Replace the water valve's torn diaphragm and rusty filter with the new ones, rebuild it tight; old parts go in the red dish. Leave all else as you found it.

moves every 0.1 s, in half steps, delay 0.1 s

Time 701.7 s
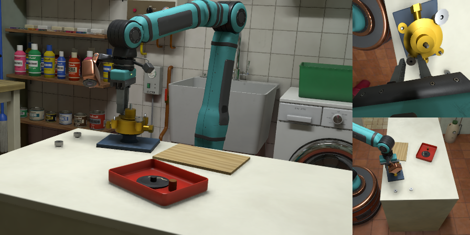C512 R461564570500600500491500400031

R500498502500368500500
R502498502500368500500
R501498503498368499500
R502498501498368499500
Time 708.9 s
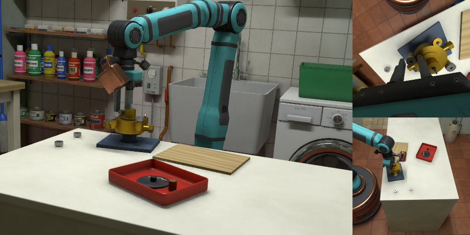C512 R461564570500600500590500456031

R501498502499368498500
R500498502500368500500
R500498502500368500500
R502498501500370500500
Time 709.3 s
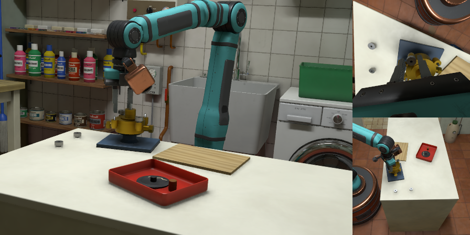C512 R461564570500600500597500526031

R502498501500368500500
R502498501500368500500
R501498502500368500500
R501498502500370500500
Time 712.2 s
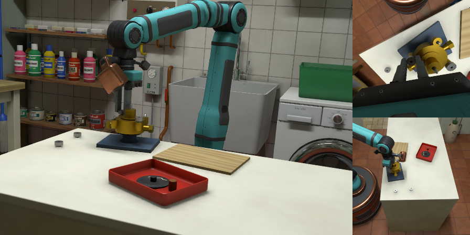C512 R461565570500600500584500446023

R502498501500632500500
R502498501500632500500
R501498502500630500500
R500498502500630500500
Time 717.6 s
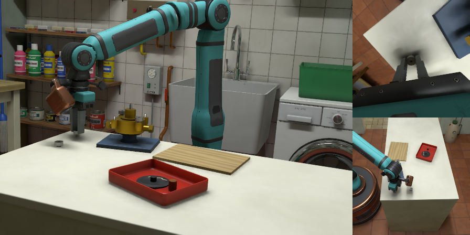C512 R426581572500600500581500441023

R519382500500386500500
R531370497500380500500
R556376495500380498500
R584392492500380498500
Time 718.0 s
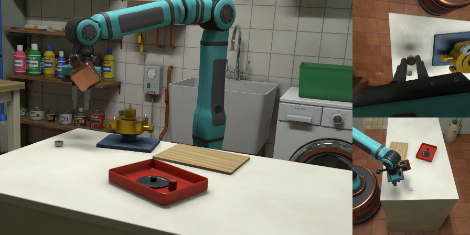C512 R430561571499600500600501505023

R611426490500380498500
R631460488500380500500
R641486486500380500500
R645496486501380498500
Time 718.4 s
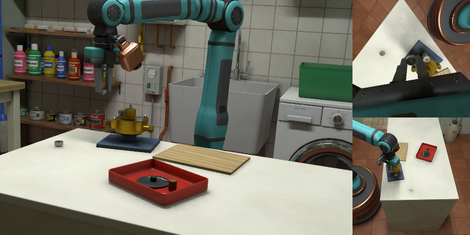C512 R446549570500600500577501564023

R640502488500378497500
R631508489501378497500
R601528492499378498500
R566550494500380498500
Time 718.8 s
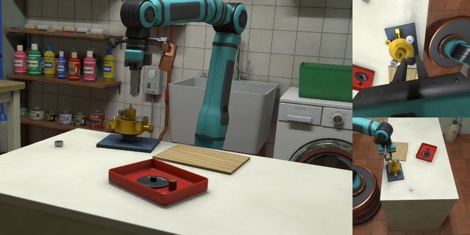C512 R473549567500600500503500600023

R532558498500380498500
R513552499500386498500
R504530502500420500500
R502512501
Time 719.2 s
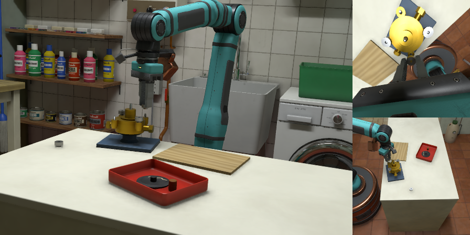C512 R479558566501600500443500582023

hold
hold
hold
R501508501
R501516501
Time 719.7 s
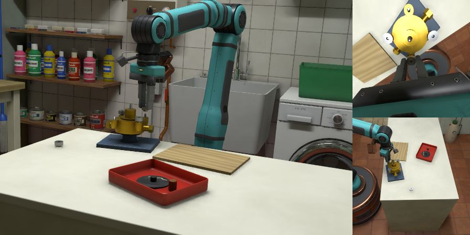C512 R479560566500600500429500571023

R501522501
R501520501
R501512501
hold
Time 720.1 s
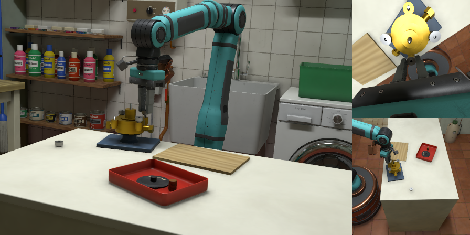C512 R479563566500600500430500571023

hold
R501502501500544500500
R501502501500590500500
R501502501500624500500
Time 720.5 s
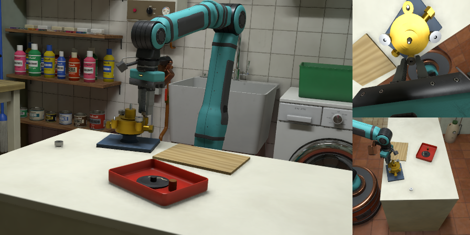C512 R479564566500600500433500574023

R501502503500632500500
R501502503500634500500
R500502502500634500500
R500502502500634500500
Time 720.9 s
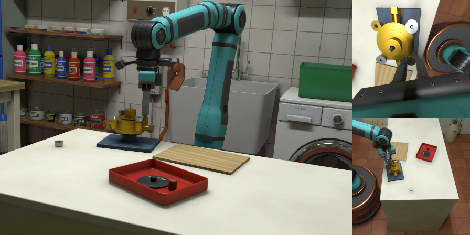C512 R479564566500600500504500600023

R500502502500634500500
R501502502500634500500
R501502502500634500500
R502502501500632500500
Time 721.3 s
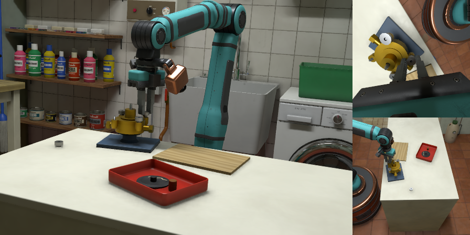C512 R479564566500600500576500565023

R501502503500632500500
R501502503500634500500
R500502502500634500500
R500502502500634500500
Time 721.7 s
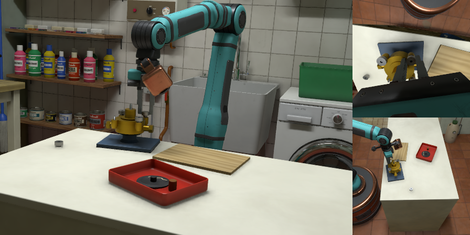C512 R479564566500600500599500490023

R501502502500634500500
R501502502500634500500
R501502502500634500500
R502502501500634500500
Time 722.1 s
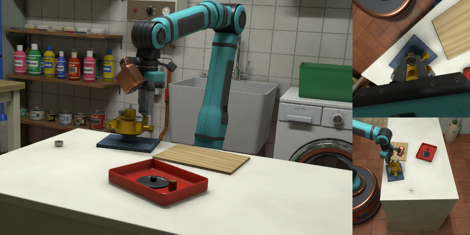C512 R479564566500600500568500427023

R501502503500634500500
R501502502500634500500
R502500502500632500500
R500502502500632500500
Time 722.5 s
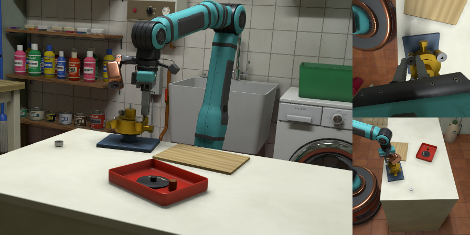C512 R479564566500600500483500401023

R501502502500634500500
R501500502500634500500
R501500501500634500500
R502500501500634500500
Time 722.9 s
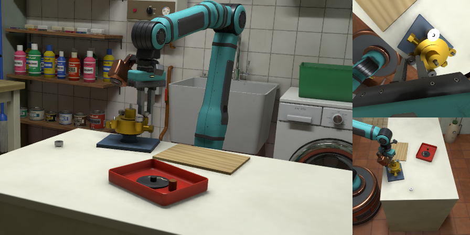C512 R479564566500600500417500444023

R501500503500634500500
R502500502500612500500
R500500502500570500500
hold
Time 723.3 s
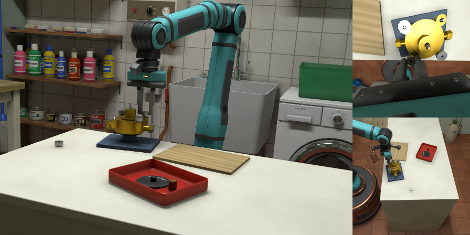C512 R479564566500600500402500520023

hold
hold
R501500502500456500510
R501500502500410500508
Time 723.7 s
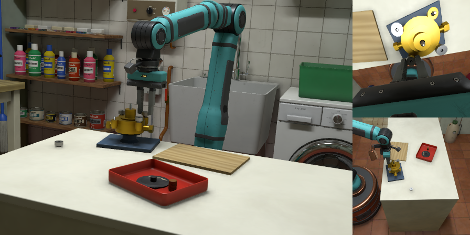C512 R479564566500600500405500532023

R501500502500374500500
R502498502500368500500
R502496502500368500500
R502496501500368500500
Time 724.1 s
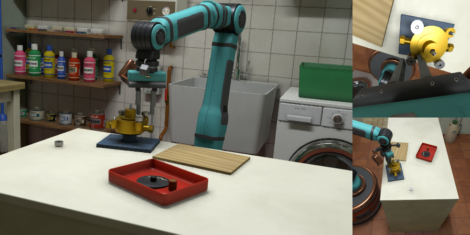C512 R479564566500600500402500480031

R502496501499368502500
R502498501499368502500
R501496502498368501500
R501498502500368500500
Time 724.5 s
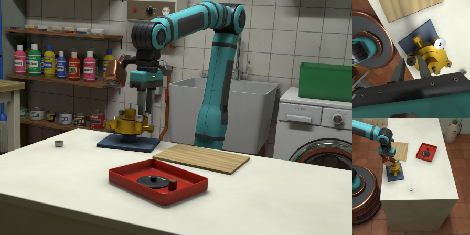C512 R479564566500600500456500410031

R500498502500366500500
R500498502500366500500
R500498502498368500500
R501498503498368499500
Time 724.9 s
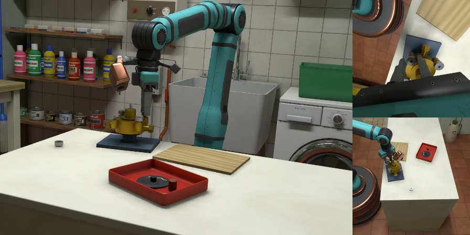C512 R479564566499600500536501407031

R502498501500368500500
R501498501500368500500
R500498500500368500500
R501498502499368498500
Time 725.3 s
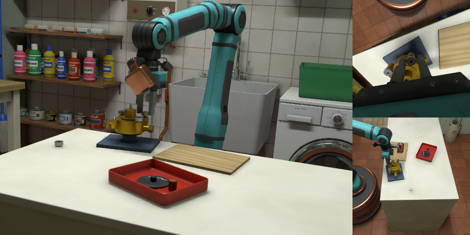C512 R479564566499600500588500453031

R500498502500368500500
R500498502500368500500
R501498502500368500500
R502498501501368498500
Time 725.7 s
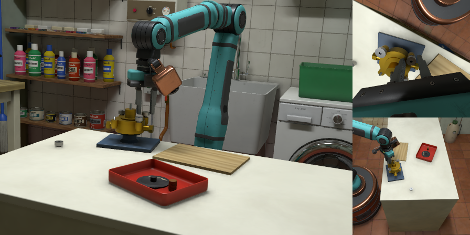C512 R479564566500600499591501541031

R502498501501368498500
R500498500500368500500
R501498502500368500500
R501498502500368500500
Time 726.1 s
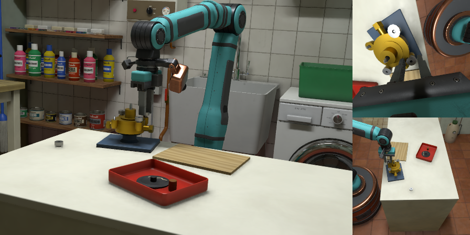C512 R479564566501600500532500595031

R500498502500368500500
R500498502500368500500
R501498502499388502500
R501498503499430502500
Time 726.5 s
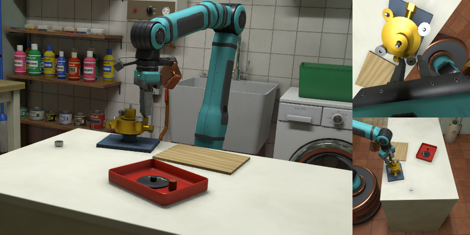C512 R479564566501600500453501588031

R502498501
hold
hold
hold
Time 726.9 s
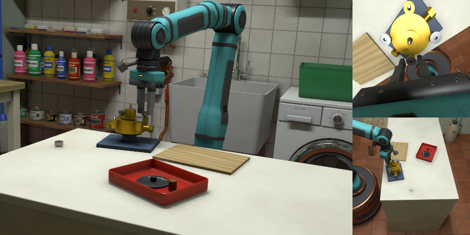C512 R479564566500600500428501570031

R501498501500546500469
R501498501500590500500
R501498501500624500500
R502498501500632500500
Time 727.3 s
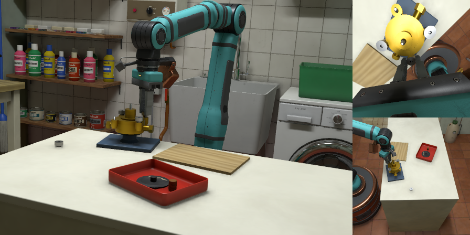C512 R479564566500600500455500589022

R502498501500634500500
R502498502500634500500
R502498502500632498500
R500498502500632498500
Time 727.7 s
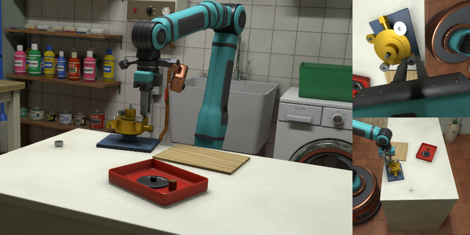C512 R479564566500600500525500597022

R501498502500632500500
R501498502500632500500
R502498501500632500500
R502498501500632500500
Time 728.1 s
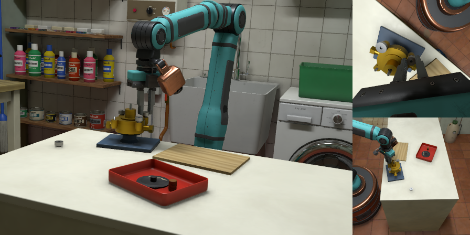C512 R479564566500600500592500539022

R502498501500632500500
R502498502500632500500
R500498502498632500500
R501498502499632503500
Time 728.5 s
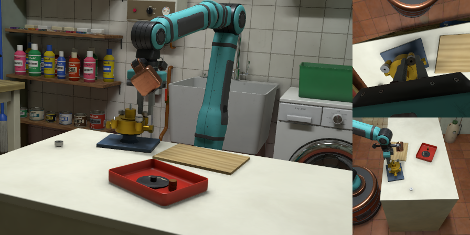C512 R479564566500600500595500470022

R501498502499632503500
R501498502500632500500
R502498501500634500500
R502498501500634500500
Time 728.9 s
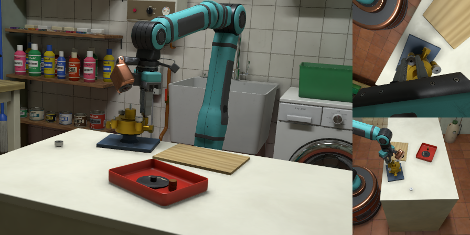C512 R479564566500600500543500410022

R501498502500632500500
R500498502500632500500
R500498502500632500500
R501498502501632502500
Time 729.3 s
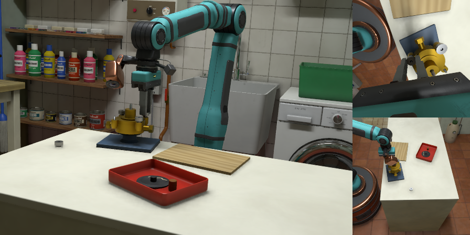C512 R479564566500600500464500407022

R501498502503632501500
R501498501501632501500
R502498501500632500500
R502498501500632500500
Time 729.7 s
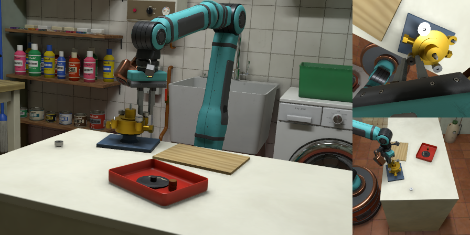C512 R479564566500600500404500472022

R502498502500612500500
R502498502500570500500
hold
hold
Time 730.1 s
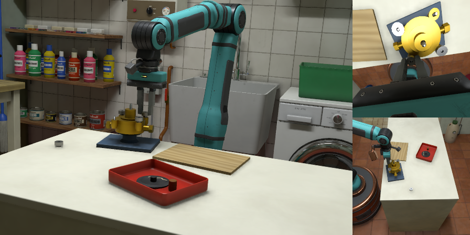C512 R479564566500600500405500530022

R501498502
hold
R501498502500480500510
R501498502500438500509
R501498502500396500500
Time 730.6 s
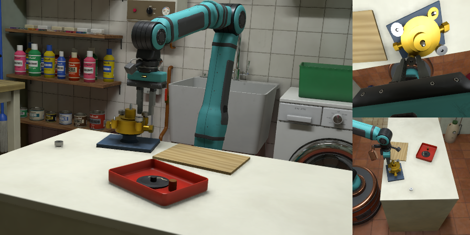C512 R479564566500600500405500530032

R502498502500374500500
R502498500500368500500
R502498500500368500500
R499498502500368500500
